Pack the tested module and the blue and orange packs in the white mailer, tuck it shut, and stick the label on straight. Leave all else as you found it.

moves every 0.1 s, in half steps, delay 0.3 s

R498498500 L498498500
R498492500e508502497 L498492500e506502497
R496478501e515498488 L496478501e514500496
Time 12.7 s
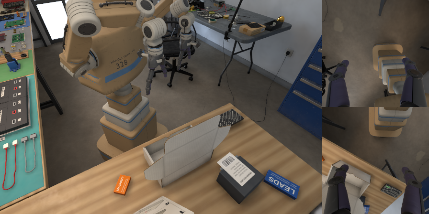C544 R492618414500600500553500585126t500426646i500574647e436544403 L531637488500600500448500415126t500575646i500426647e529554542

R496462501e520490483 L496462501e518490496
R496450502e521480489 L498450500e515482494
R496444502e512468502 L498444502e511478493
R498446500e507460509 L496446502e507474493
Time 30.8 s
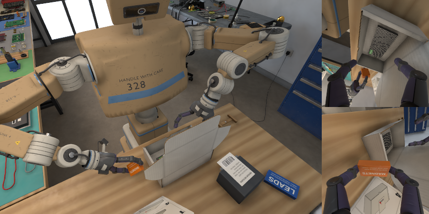C544 R470654333574564518565424504066t500455646i500538646e366589330 L523641362453585477576527441092t500555646i500446647e600572409

R533474520447430495500 L612458490528450527500
R537476521449428494500t500508499 L611472472531454520500e501486524
R539480523451428494500 L605484456532458512500
R547486524451428496500 L601496441533462506500
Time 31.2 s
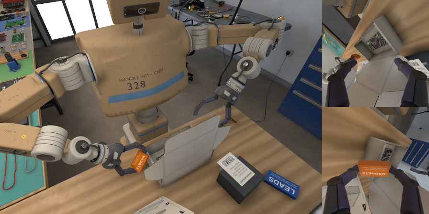C544 R475649337564572527545436562066t500456646i500538646e376585322 L544629367443575467582553480092t500555646i500446647e611574438

R556494527449430496500t500506500i500491499 L596508431532464500500
R564504528454436500500e630464477 L587524426531466492500
R566512528460444501500e632468491 L579534425532468484500
R562514524468458502500t500508500i500490499 L575544424529470476500
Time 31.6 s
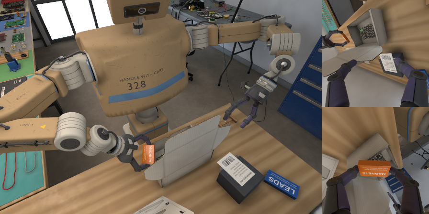C544 R482646341554579530505461592066t500456646i500538646e394579314 L565625360444576466577563515092t500555646i500446647e611571437

R549514518476470503500t500509500i500489499 L571552424526470468500
R530508510484484502500i500488499 L566560429521470461500
R515504506492492499500t500508499 L560568434516470454500
Rt500507499 L553572443509472446500
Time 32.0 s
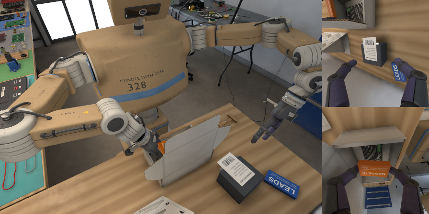C544 R497649346539589524459494591066t500456646i500538646e420573311 L586633342458587475572549549092t500555646i500446647e602566414

L545570454499476444500
R499498504i500489499 L538568469491480443500
Rt500506500i500490499 L528558480485486445500e510526501
Ri500491499 L517542488482492456500
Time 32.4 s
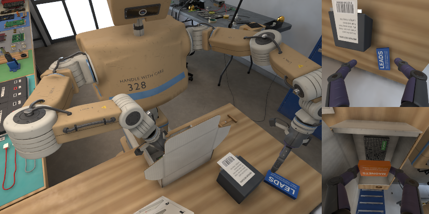C544 R502650347537591520452500588066t500456646i500538647e429572312 L600647328490598481570520569092t500555646i500446647e584571392

L507526493484496468500
L502514498490500481500
Rt500507499i500490498 L498502502
Rt500508499i500489498
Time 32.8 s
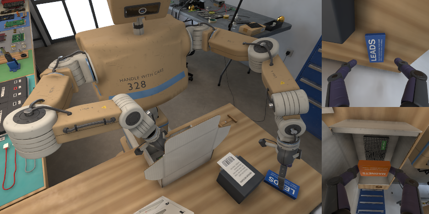C544 R502650348537591520452500588066t500456646i500538647e429572312 L607660323527593474565502576092t500555646i500446647e585576392

L498496502500500500500
Rt500507500i500490499
hold
Rt500505500i500491499
